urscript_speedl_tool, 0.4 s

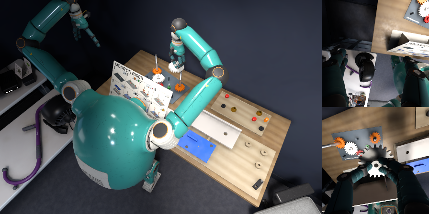R 65 754 768, -1 100 -1, 66 0 -75, 12, tips 0 -15 145, 12 14 146, -12 14 146. L -431 660 869, 0 100 -1, 88 -1 -48, 126, tips 0 75 145, 12 -74 147, -12 -74 147. Base. Camera 1876, -2 84 54, 100 3 0

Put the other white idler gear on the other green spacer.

speedl(in_tool([0.003, -0.096, 0.211, 0.01, -0.01, -0.03]), a=5) # right
rq_move(255) # right
set_thumb([0.000, 0.000, 0.000]) # right
set_index([0.000, 0.000, 0.000]) # right
set_middle([0.000, 0.000, 0.000]) # right
speedl(in_tool([0.000, 0.000, 0.000, 0.00, 0.00, 0.00]), a=5) # left
rq_move(0) # left
set_thumb([0.000, 0.000, 0.000]) # left
set_index([0.000, 0.000, 0.000]) # left
set_middle([0.000, 0.000, 0.000]) # left
set_base([0.000, 0.000, 0.000])
